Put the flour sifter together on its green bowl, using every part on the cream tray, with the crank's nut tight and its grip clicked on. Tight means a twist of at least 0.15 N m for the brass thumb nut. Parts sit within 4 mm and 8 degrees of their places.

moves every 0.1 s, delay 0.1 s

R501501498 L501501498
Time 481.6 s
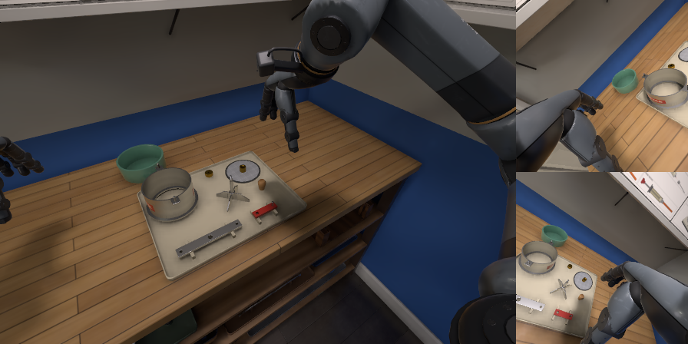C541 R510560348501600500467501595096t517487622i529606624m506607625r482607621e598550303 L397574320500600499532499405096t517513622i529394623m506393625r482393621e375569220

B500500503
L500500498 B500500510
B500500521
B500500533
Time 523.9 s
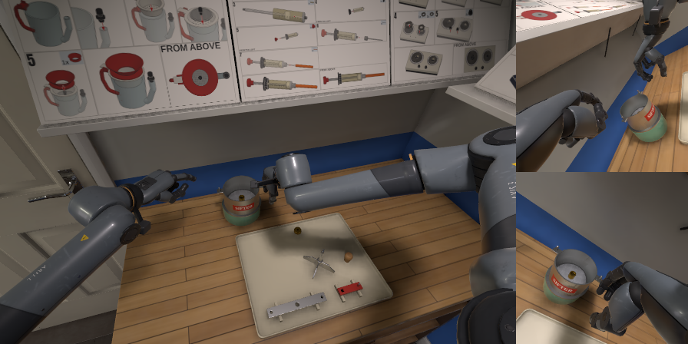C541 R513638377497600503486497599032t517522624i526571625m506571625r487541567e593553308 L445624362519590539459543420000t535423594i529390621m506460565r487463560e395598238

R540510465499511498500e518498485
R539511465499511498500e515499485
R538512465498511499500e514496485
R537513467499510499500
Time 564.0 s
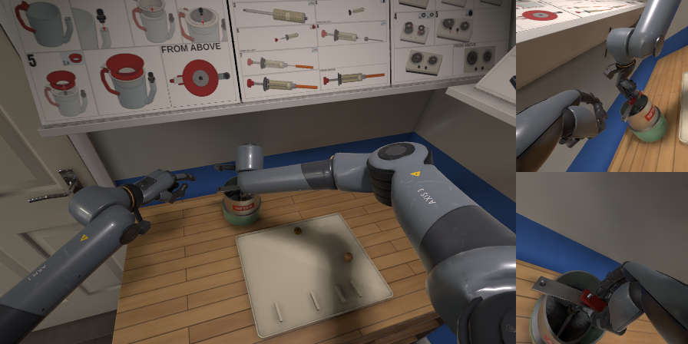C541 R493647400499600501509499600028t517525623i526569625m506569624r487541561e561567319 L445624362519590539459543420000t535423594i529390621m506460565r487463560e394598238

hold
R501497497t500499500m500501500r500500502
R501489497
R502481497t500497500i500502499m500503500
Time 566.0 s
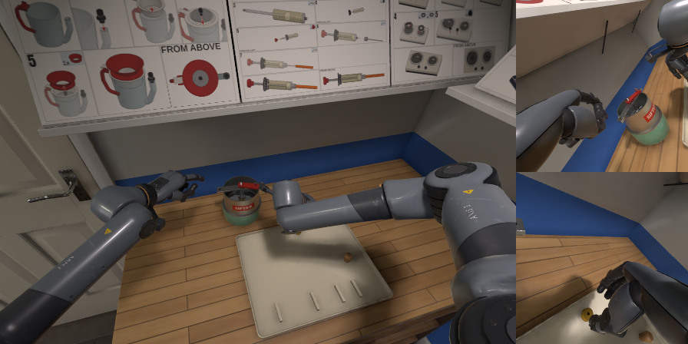C541 R535664377499600500573500569039t516519623i526575624m506574624r487540566e584570311 L450630369520590538459543420000t535423594i529390621m506460565r487463560e400600244

R503521497500501500500 L513518516
R501514497e485510504 L513518515
R501507498 L513516514
L512515512
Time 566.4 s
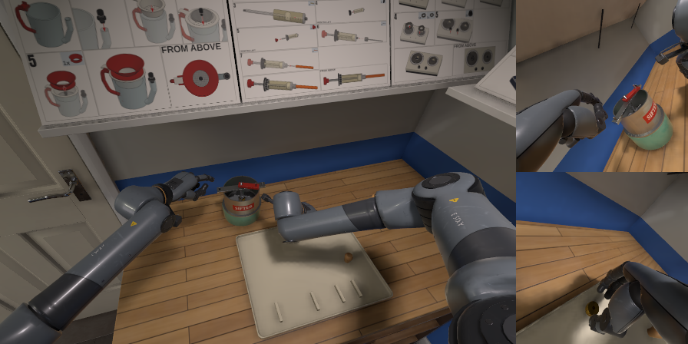C541 R537674376500600500575500566039t516519623i526575624m506574624r487540566e581576310 L455638377520590538459543419000t535423594i529390621m506460565r487463560e408601252

L510512509
L507508505
L504503501
hold
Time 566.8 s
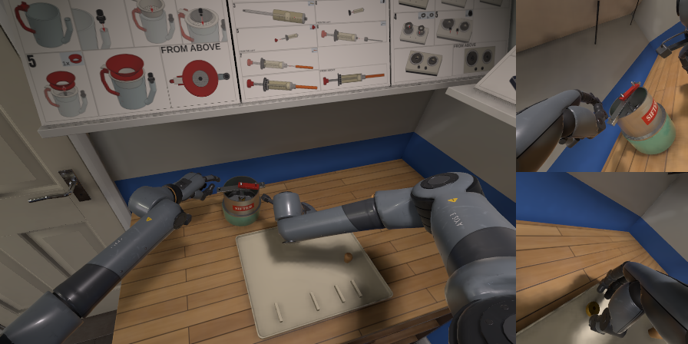C541 R537674376500600500575500567039t516519623i526575624m506574624r487540566e581576310 L459643383519590538459543420000t535423594i529390621m506460565r487463560e413601257

hold
hold
Re494514498
Re497524492
R501501498e497530488
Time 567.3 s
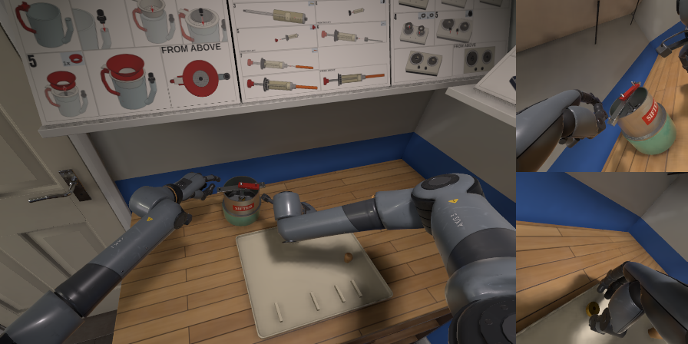C541 R537674376500600500575500567039t516519623i526575624m506574624r487540566e582577310 L459643383519590539459543420000t535423594i529390621m506460565r487463560e414601257

Re496532486
R501500498e493533485
R501500499e491532484
Re487532485
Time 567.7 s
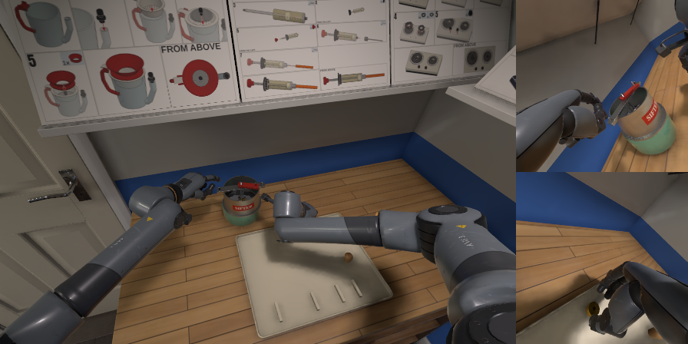C541 R537674376500600500575500567039t516519623i526575624m506574624r487540566e584589302 L459643383519590539459543420000t535423594i529390621m506460565r487463560e414601257

R501501499501500500500e484531484
R501500499e482529484
Re478528484
R501501498e475527485
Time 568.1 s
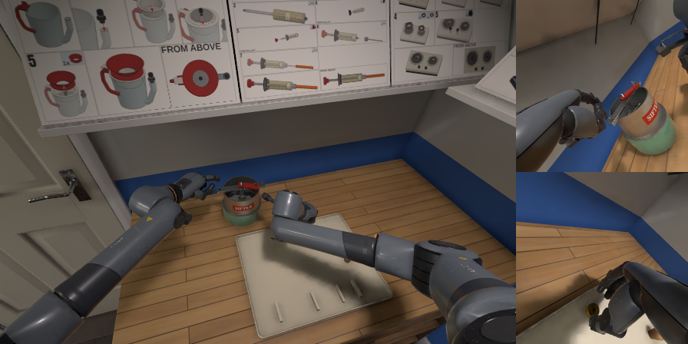C541 R537674376500600500575500567039t516519623i526575624m506574624r487540566e581602293 L459643383519590539459543420000t535423594i529390621m506460565r487463560e414601257

Re473524486
R501500499e471522487
Re468519488
R501501498501501500500e473512494
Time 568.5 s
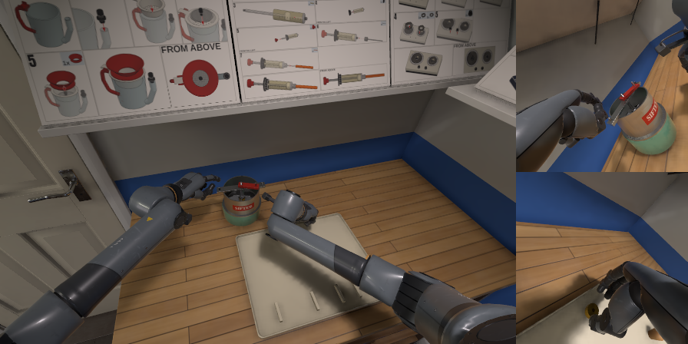C541 R537674376500600499575501567039t516519623i526575624m506574624r487540566e574613284 L459643383519590539459543420000t535423594i529390621m506460565r487463560e414601257

Re484503502
hold
hold
R499507497t500501500m500499500 L507506500
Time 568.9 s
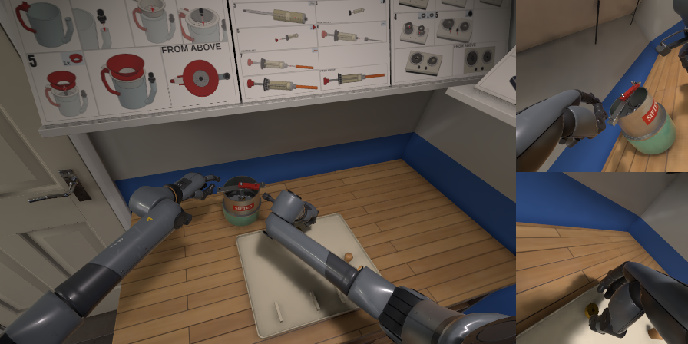C541 R537674376499600500575500566039t516519623i526575624m506574624r487540566e569617280 L459643383519590539459543420000t535423594i529390621m506460565r487463560e414601257

R498513496500499499500t501505500i500498500m500498500r500500499 L512513503
R498515497t501500500i500499500m500500501r500500501 L513518504
R499512498t500505500i500498500m500498500r500500499 L511520503
R500508498t500501500m500498500r500500501 L508519500
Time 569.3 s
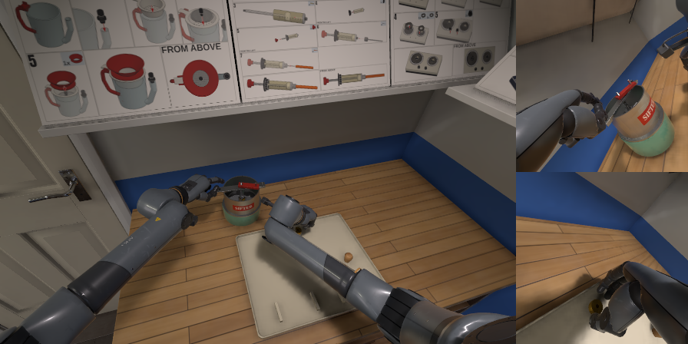C541 R536678375501600500575500567035t517522623i526574624m506573625r487540566e568618280 L462648385519590538459543419000t535423594i529390621m506460565r487463560e418602260

Rt500504500i500496500m500494499 L505514496
R500501498t500504500i500496500m500495500 L503507495500500499500
Ri500496500m500495500 L502502495
Rt500503500i500496500m500495500
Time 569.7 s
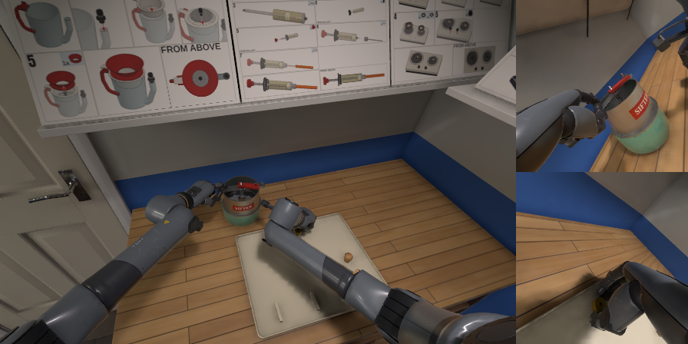C541 R536680375500600500575500567028t517525623i526571624m506569624r487540567e567618280 L464655386520590539460543420000t535423594i529390621m506460565r487463560e422602261

Rt500503500i500496500m500495500
Rt500503500i500496500m500495500
Rt500504500i500496500m500495500
Rt500499500i500496500m500500499
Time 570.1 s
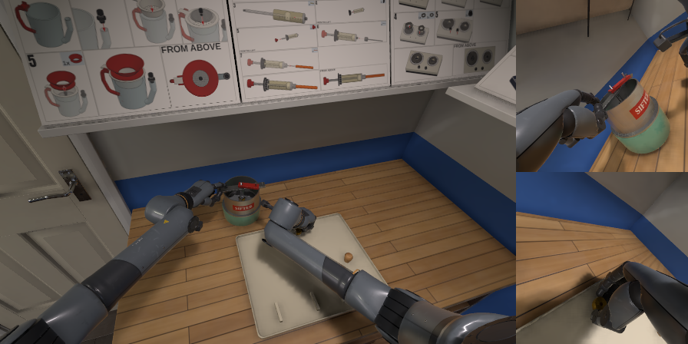C541 R536681375500600500575500567021t517528624i525567624m506564625r487540567e567618280 L464655386520590539460544420000t535423594i529390621m506460565r487463560e422602261

Ri500496500m500501499
Rt500503499i500500499m500498499
Rt501510498i500498499m500494499r500500499
Rt501514497i500497499m500492498r500500497
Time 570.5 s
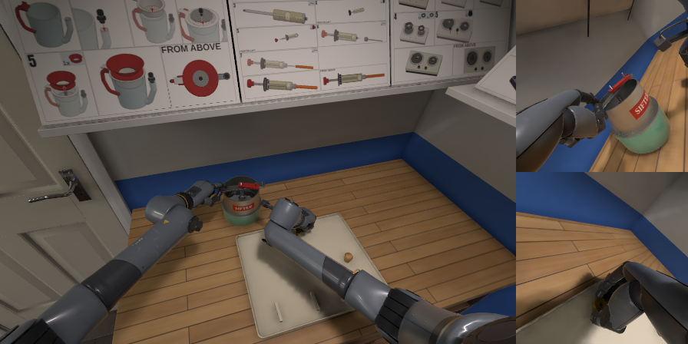C541 R536680375500600500575500567020t517527624i525563625m506563624r487540567e567618280 L464655386520590539460543419000t535423594i529390621m506460565r487463560e422602261

Ri500496499m500494498
Ri500495499m500494498r500500497
Rr500500497 L503500495
Rm500493497r500500497 L503502495
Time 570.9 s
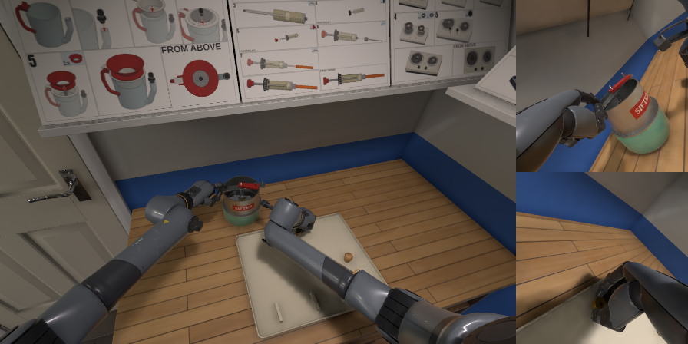C541 R536680375500600500575500567017t517530623i525563624m506562625r487540564e567618280 L464655386520590539460544420000t535423594i529390621m506460565r487463560e422602261

Rt501512497r500500497 L504503495500501500500
Rr500500497 L503502495
Rt501513496
Ri500495498r500501497
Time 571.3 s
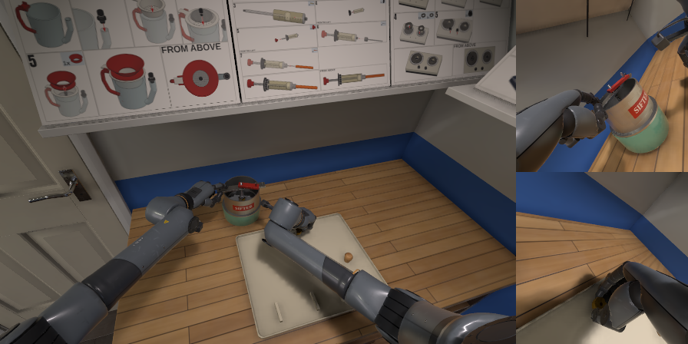C541 R536680375500600500575500567017t517529624i525563624m506562625r487540560e567618280 L464656386520590539459544420000t535423594i530389620m506460565r487463560e422601262

Rm500492497
R500499498t501513496i500494498
R500491498t501514496r500501499 L503502495
R500481499 L503503495
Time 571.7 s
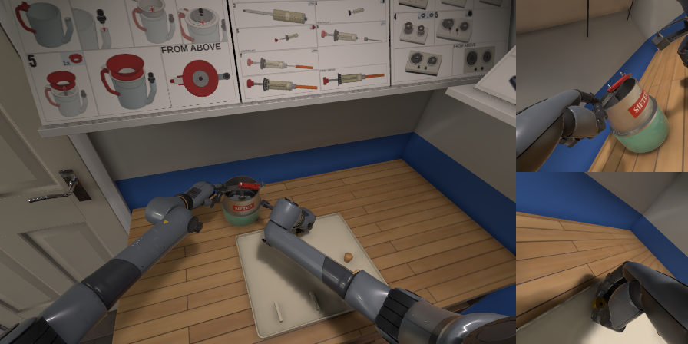C541 R536680375500600500575500567016t517530623i525563624m506562625r487541557e567618280 L464656386521590539459544420000t535423594i530389620m506460565r487463560e422601262

R498471500500498500500r500501499 L503503494i500503501
R495463502500496500500t501515496 L504504494
R489457505500492500500m500491496 L504504495
R483456508500487500500e498489521 L503504495i499505502
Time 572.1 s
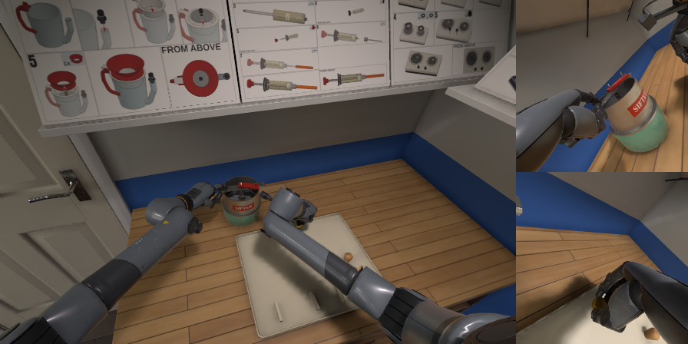C541 R535668376500600500573500569016t517530623i525563624m506562625r486542556e569617280 L464656386521590539459545420000t535423594i530387619m506460565r487463560e422601262

R479460511500484500500e497487523 L503505495i499506502
R477466512500482499500e493487523
R476473512500482500500e491487522 L504505495i499507503
R476478513500482500500 L503506494
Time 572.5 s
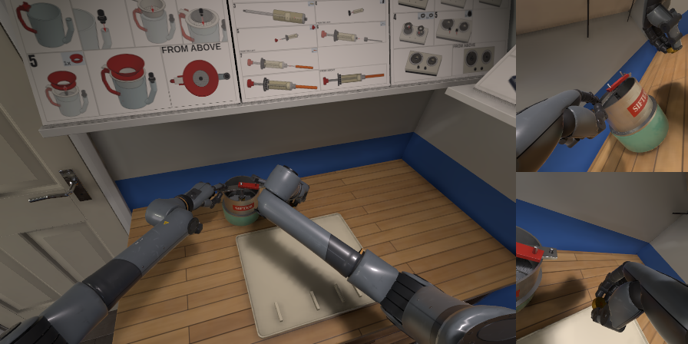C541 R527652380500600500558499582016t517530623i525563624m506562625r486542556e570613287 L464656386521589540459545421000t535423594i530387619m506460565r487463560e422601263

R476480513500482500500 L503506494
R475481513500482500500 Li499509503
R476484512500482501500 L504506495
R477486512500482501500 Li499510504
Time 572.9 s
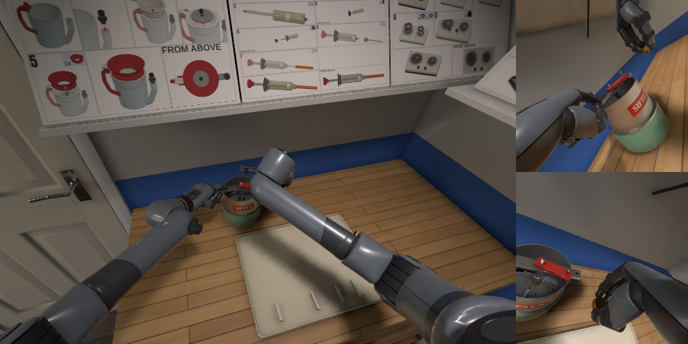C541 R514640386501600500530499595016t517530623i525563624m506562625r486542556e568609293 L464657386521589540460546421000t535423594i530387619m506460565r487463560e422601263

R476488513501481500500 L503507494i499510504
R475490513501481500500 Li499511504
R476494513500482501500
R476496513500482501500 Li499512504
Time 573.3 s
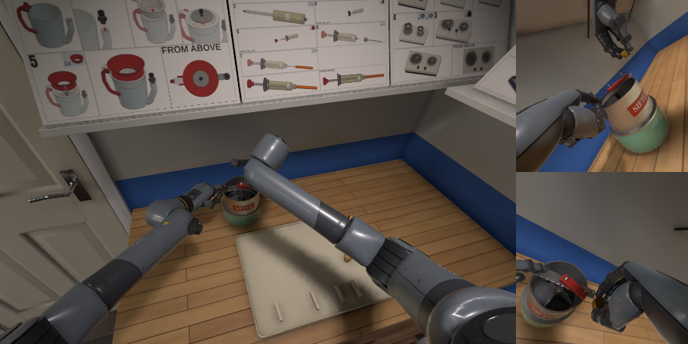C541 R505635391501600501505499600016t517530623i525563624m506562625r486542556e565605299 L464657387522589541460546421000t535423594i530387620m506460565r487463560e422601263

R477499512500483500500 Li499512504
R478500512501483500500 L503508494i499513504
R480503510501485501500 L503508494
R484506508500488501500 Li499513504
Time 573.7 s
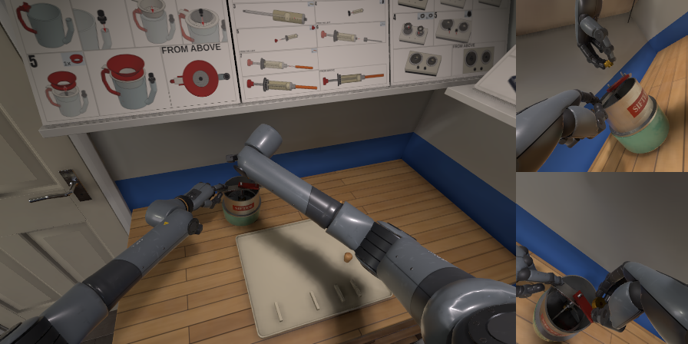C541 R494633397501600500478500598016t517530623i525563624m506562625r486542556e560600305 L464657387522589541460546421000t535423594i530388620m506460565r487463560e422601263

R489509505500491501500 Li499513504
R493510503500495501500 Li499514504
R497508501500498500500
hold
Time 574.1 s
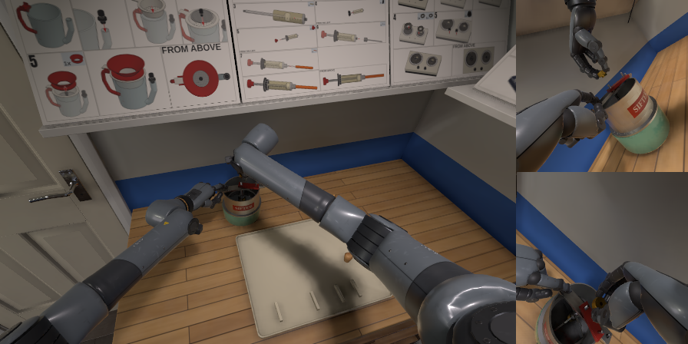C541 R488636400500600501462499593016t517530623i525563624m506562625r486542556e557598307 L464657387522589541460547421000t535423594i530389620m506460565r487463560e422601263

hold
Li499514505
R501502500
R500503500
R499505499 Li499515504
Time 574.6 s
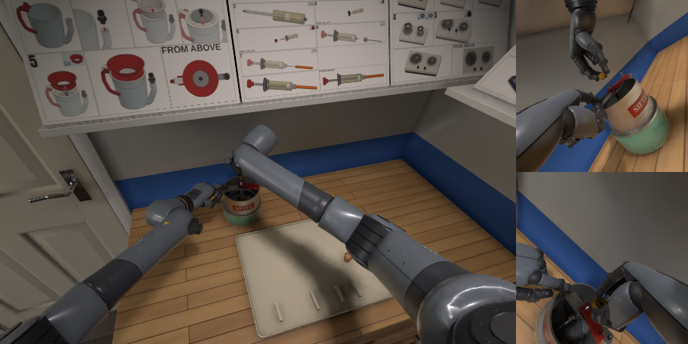C541 R487637401500600501461499592016t517530623i525563624m506562625r486542556e556598307 L464657387522588541460547421000t535423594i530389620m506460565r487463560e422601263

R498506498
R498507498 L503508494
R498506498500500499500
R499506499t500514496m500490496
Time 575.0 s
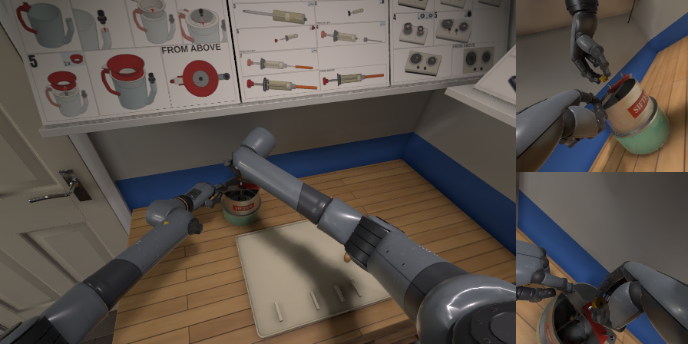C541 R486639400500600501461499592016t517530623i525563624m506562625r486542556e556598306 L464656387522588541460547421000t535423594i530390620m506460565r487463560e422601263

R499507499
R500507499
R500507499
R500507499
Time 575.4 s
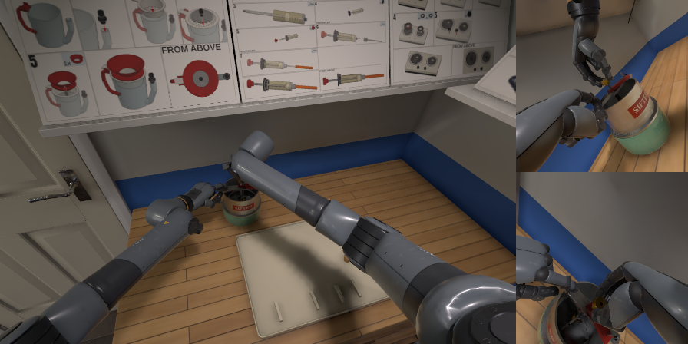C541 R486641400501600501461499592016t517530623i525563624m506562625r486542556e555599306 L464656387522588541460547421000t535423594i530390620m506460565r487463560e422601263

R501508499
hold
Li499514504
hold
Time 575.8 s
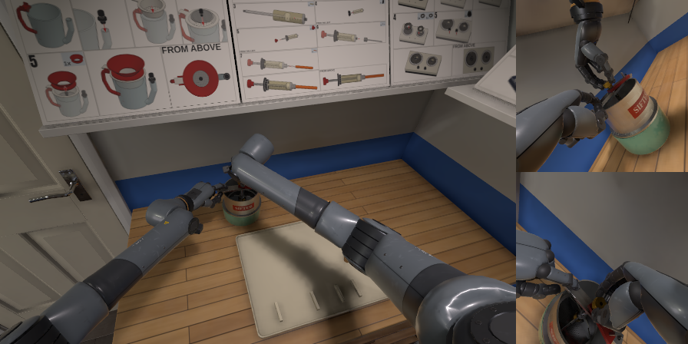C541 R486643400501600501461499592016t517530623i525563624m506562625r486542556e555599305 L464656387522588541460547421000t535423594i530390620m506460565r487463560e422601263

hold
hold
R500501499499519501500
R500501499498538501500e468497503
R500502499498544501500t501513496i500495499
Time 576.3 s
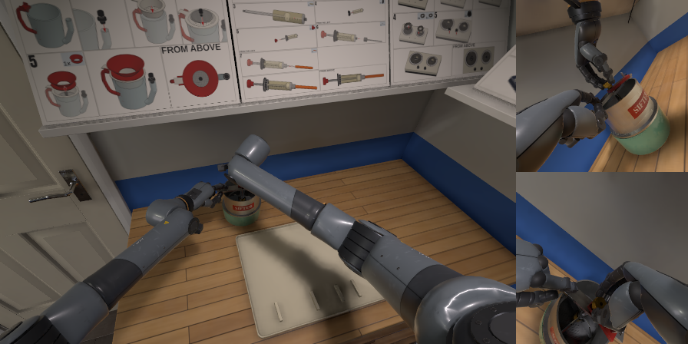C541 R486643400500600500480500598016t517530623i525563624m506562625r486542556e553600305 L464656387522589541460547421000t535423594i530390621m506460565r487463560e422601263

R500502499499545500500t501509498i500497500m500493497
R500502499499546499500t500503499i500499500m500497499
R500502498499542499500t500499500i500501500m500501500
R500502497500526499500m500502500 Li499514505
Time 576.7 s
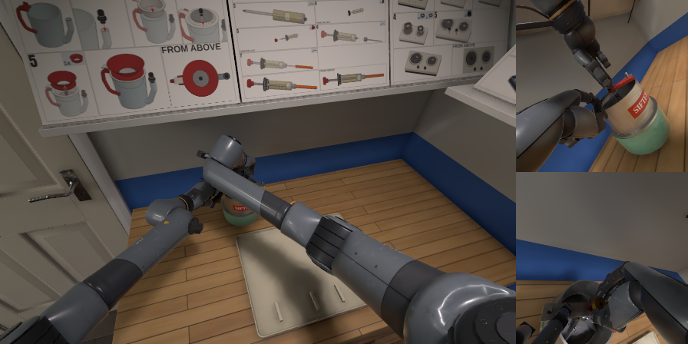C541 R486642400499600499547501588018t517529624i525563624m506562625r486542556e537598306 L464656387522589541460547421000t535423594i530390621m506460565r487463560e422601263

R500502497500507499500t500499500i500502500m500502500
R501501498500481500500t500498500i500503500m500502500
R502501499500460500500t500495500i501505500m500506500r500499502e534511501
R503501499501451500500i501506500m500506500r500499505
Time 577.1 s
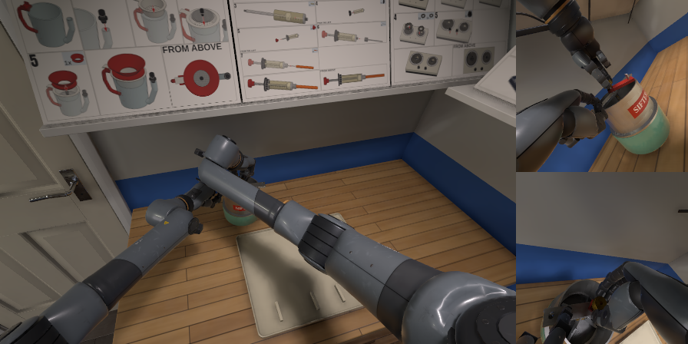C541 R486642400500600500549500587021t516528623i525566624m506565625r486542556e534596306 L464656387522588541460547421000t535423594i530390621m506460565r487463560e423601263

R502500499501449501500i500504500m500504500r500499505
R501500500500449501500i500501500r500499505 Li499515504
R500500500500450501500t500504500i500497500m500496500r500499506
R501500500501450501500t500506500i500496500m500495500r500499505 L502508494
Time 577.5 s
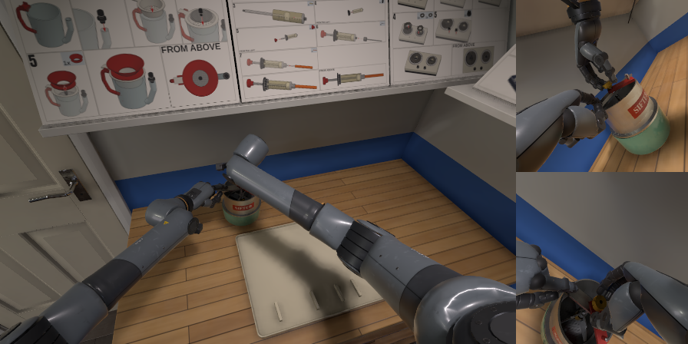C541 R486643399501600499476501597031t516523623i526571624m506570625r487541561e552600305 L464656387522588541460547421000t535423594i529390621m506460565r487463560e422601263

R501500500501451501500i500496500m500494500 Li499514503
R502499500500454501500t500504500i500496500m500499500 L502509493i499512503
R501499499500455501500t500501500i500501500m500499499e471462524 L502509493
R500498498500467502500t501503499i500498499m500497498 Li499512503
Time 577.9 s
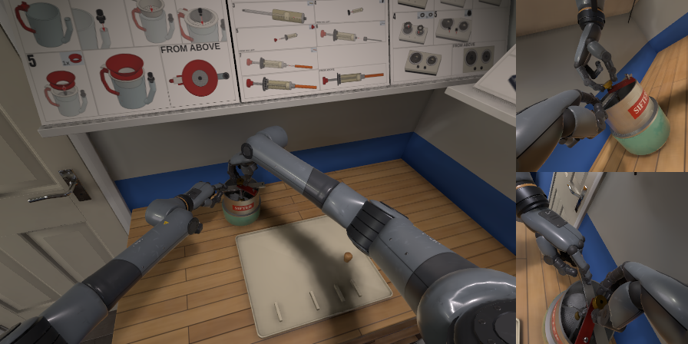C541 R486643399501600500413501549021t516529624i525567625m506566625r487540566e556592310 L464656387522589541460546421000t535423594i529390621m506460565r487463560e422601262

Rt501508498i500496499m500494498r500500498
R500500497499510500500t502514496i499493499m500492498r500500497e488503499
R501500498499531500500t501511497i500495499m500494498e498521488
R501500499500543500500t501512497i500494499m500493498r500500497
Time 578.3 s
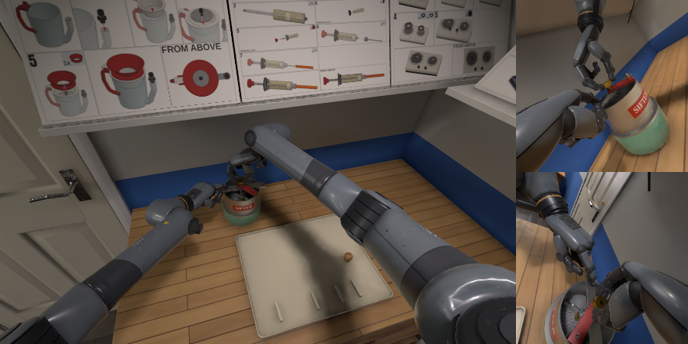C541 R486643399501600499410501543017t517531623i525566624m506564624r487540564e554588313 L464656387522589541460546421000t535423594i530390620m506460565r487463560e422601262

R499501499500548500500t501513496r500500497
R499502499500549500500
R499502500500550500500m500492497r500500497
R499502500500550499500t501507498i500496499m500496498r500500499
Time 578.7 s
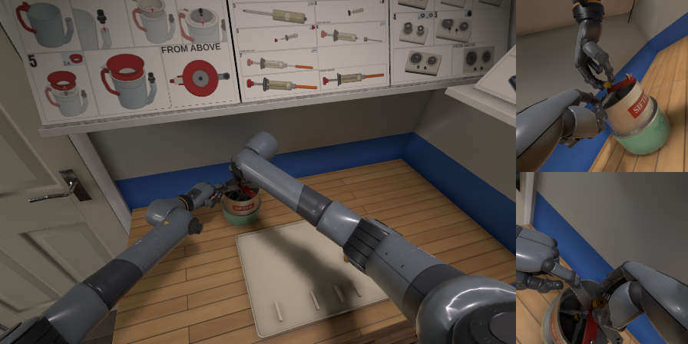C541 R486643399500600499460501592017t516532623i525566625m506565625r487540561e555599305 L464656387522589541460546421000t535423594i530390620m506460565r487463560e422601263

R499502499500550499500t500501500i500499500m500499500r500500501 Li499513504
R499501499500541499500t500499500i500501500m500501500
R500501499500522499500t500498500i500502500m500502500
R501501499500498499500t500498500i500503500m500503500
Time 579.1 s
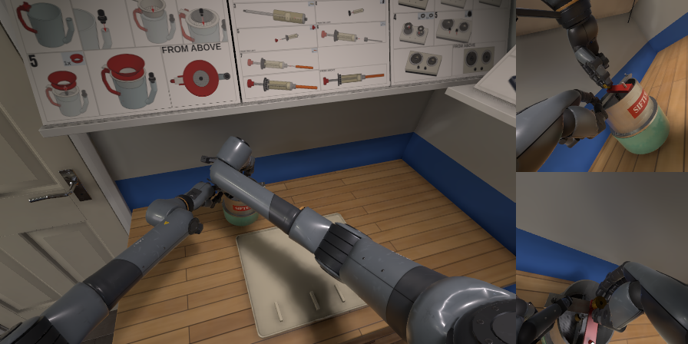C541 R485642399500600500523500597020t516530623i525566625m506566625r487540561e542601304 L464656387522589541460546421000t535423594i530390620m506460565r487463560e422601263

R501501499500471500500t500498500i500503500m500503500
R502501499500455500500t500497500i500503500m500503500
R503501499501451500500t500497500i500501500m500502500r500500501e525490510
R502500500501450501500t501504500i500495500m500495500r500500505
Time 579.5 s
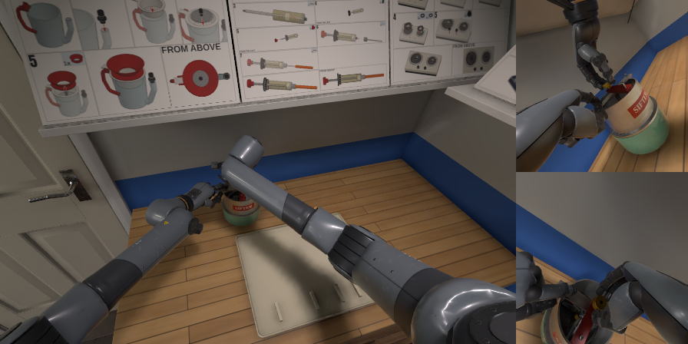C541 R485643399501600499478501598026t516527623i526570625m506569625r487540562e548602303 L464656387522589541460546421000t535423594i530390620m506460565r487463560e422601263

R501500500500450501500t501504500m500495500
R500499500500452501500m500495500
R501500499500454501500t501500500i500499499m500499499 Li499514505
R502499498500458501500t501505499i500497499m500498499r500500499
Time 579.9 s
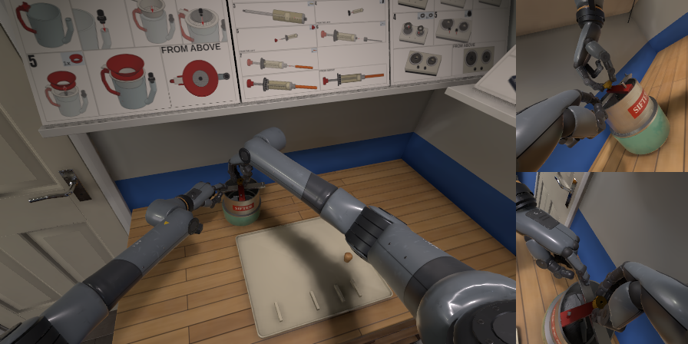C541 R486643399501600500418501558019t517530623i525566625m506565625r487540566e556595309 L464656387522589541460546421000t535423594i530390620m506460565r487463560e422601263

R501498497500474502500t501511497i500494498m500495498r500500497
R500499497500496502500t501514496i499492498m500493497 Li499513504
R500501498499519500500r500500497e493510494 Li499512504
R501501499499538499500i499492498m500493497r500500497e497523486
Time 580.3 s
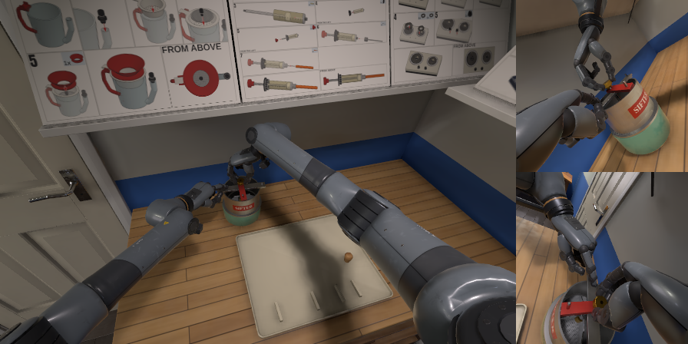C541 R486643399500600500406500535017t517531623i525565624m506564624r487540564e552588313 L464656387522588541460547421000t535423594i530390621m506460565r487463560e422601262

R500501499499547500500 Li499512503
R499501500500550500500t502513496r500500497 Li499512503
R499501500500551500500m500494498r500500497
R499502500500551500500 Li499514504
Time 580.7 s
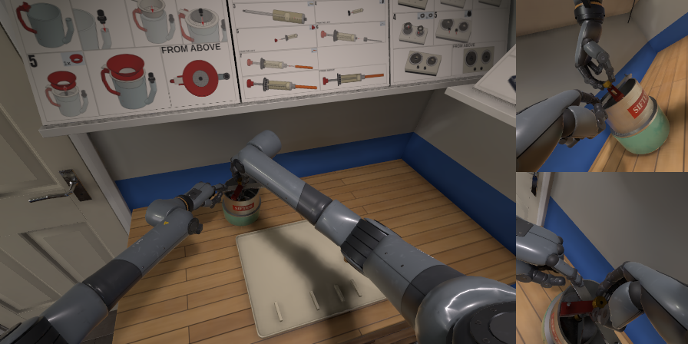C541 R486643399500600499451501587016t517531623i525565624m506564624r487540560e554600305 L464656387522589541460546421000t535423594i530389620m506460565r487463560e422601263

R499502500500551499500r500501498
R499502500500550499500t501510497i500494498m500495498
R499502499500550499500t500504499i500498499m500498499r500501500
R500501498499549499500t500499500i500501500m500501500r500499501
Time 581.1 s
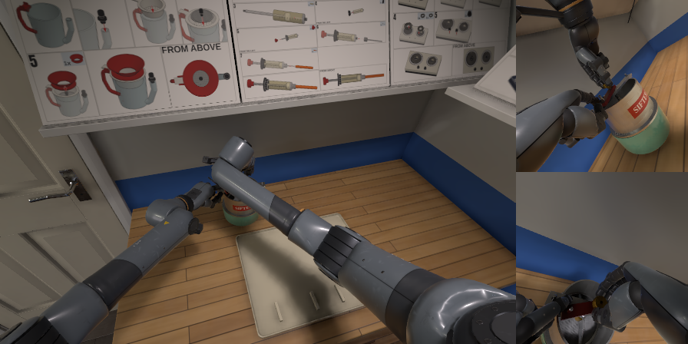C541 R486643400499600499525501597017t517531623i525565624m506564624r487541558e541602303 L464656387522589541460546421000t535423594i530390620m506460565r487463560e422601263

R500501497499532499500i500502500
R501501497500510498500t501499500i500502500m500502500
R502501499501484499500t501498500i500503500m500502500
R502501499501462500500t500497500i500503500m500503500e530513500
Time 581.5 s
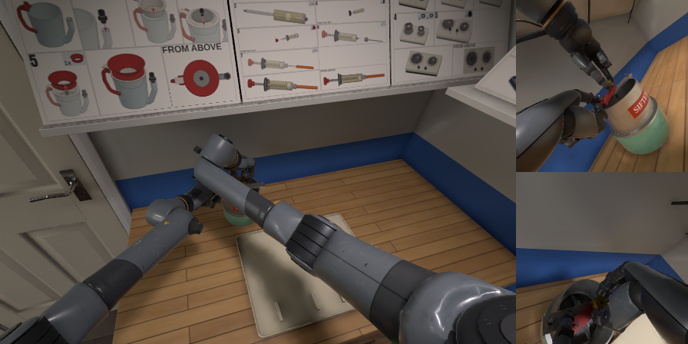C541 R485643399500600499556500583021t517529623i525567624m506566624r487540559e528595304 L464656387522589541460546421000t535423594i530390620m506460565r487463560e423601263

R503501499501451500500t500497500i500502500
R502500499501449500500t500497500r500500502
R501500499500450501500t500497500m500501500r500500505
R500500500500449501500t500502500m500498500r500500507
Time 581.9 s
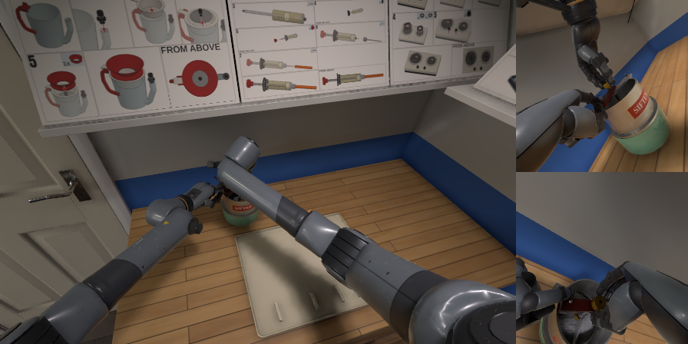C541 R485643399501600500497500600026t517526623i526569624m506569624r487540559e544603302 L464656387522589541460546421000t535423594i530390621m506460565r487463560e422601263

R500500500500449501500t500504500i500497500m500496500
R502500500501450501500
R502500499501453501500t500503500m500501500
R501500498500455501500t500503500i500499500 Li499514503
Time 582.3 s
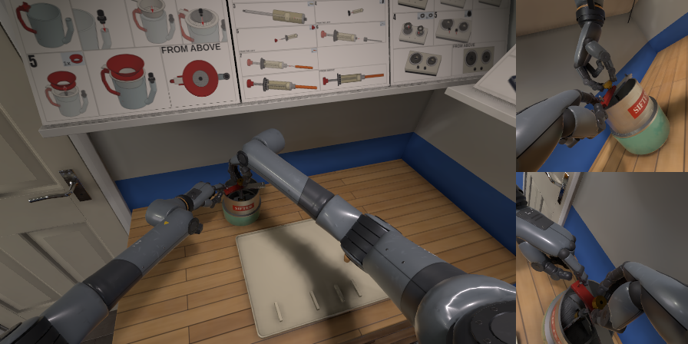C541 R486643399501600500428501570022t517529623i525568624m506566624r487540566e554598307 L464656387522589541460546421000t535423594i530390621m506460565r487463560e422601263

R500499498499467502500t500498500i500501500m500499500e471462523
R500498498499485502500t500502499i500499500m500496499
Rt501508498i500496500m500493499r500500498 Li499514504
R501499497500500500500t501514496i499493498m500492497r500500497 Li499515504
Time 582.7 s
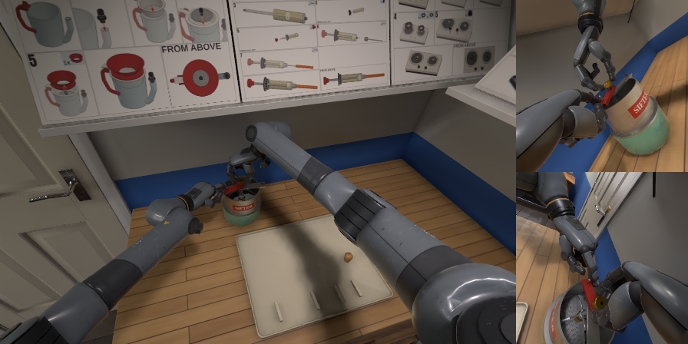C541 R486643399500600499404500529021t517529623i525567624m506566624r487540566e551588313 L464656387522589541460546421000t535423594i529390620m506460565r487463560e422601262

Rt501511497i500495499m500494498
Rt500508498r500500497
Ri500497499r500500497
hold
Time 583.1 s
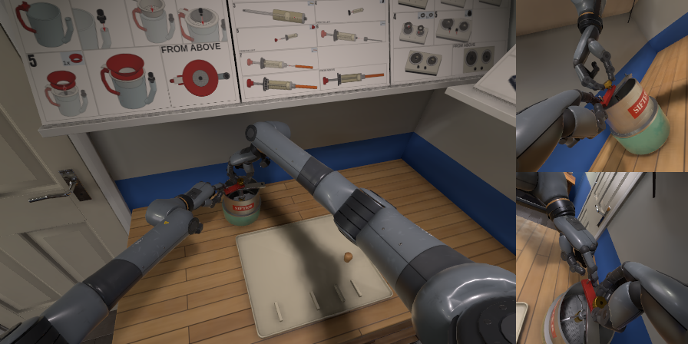C541 R486643399500600499404500529018t517531623i525565624m506565624r487540563e550588313 L464656387522589541460546421000t535423594i530390620m506460565r487463560e422601263

R501501498r500500497 Li499516505
hold
R500500498
Rr500501498 Li499514504
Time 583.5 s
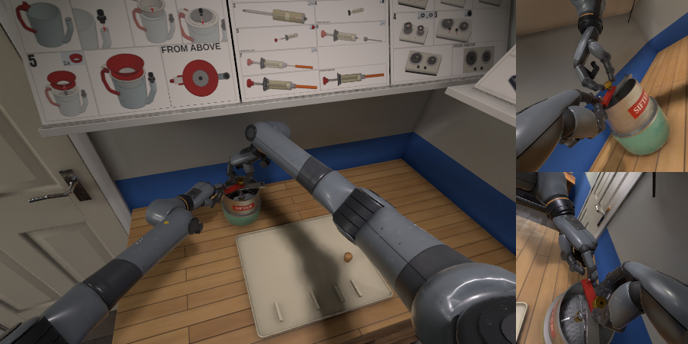C541 R486643400500600499404500529018t517531623i525565624m506565624r487540560e550588313 L464656387522589541460546421000t535423594i529391621m506460565r487463560e422601263

hold
R501501497500504500500
R501502498500521500500r500501499e494515491 Li499513504
R501502499500538500500
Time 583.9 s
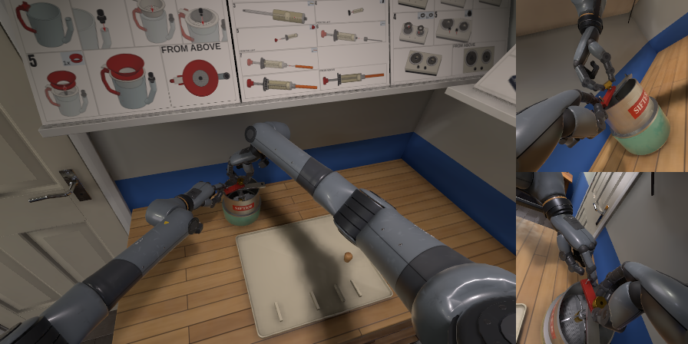C541 R486643400500600499405500531018t517531623i525565624m506565624r487541558e550588313 L464656387522589541460546421000t535423594i529391621m506460565r487463560e422601263

R501502499500547500500t501510497m500494498r500501499e494524483
R500502500500550500500t502512497i500496499r500501499
R499503500500550500500t502513496i500495499m500493497
R499503500500550500500m500493498
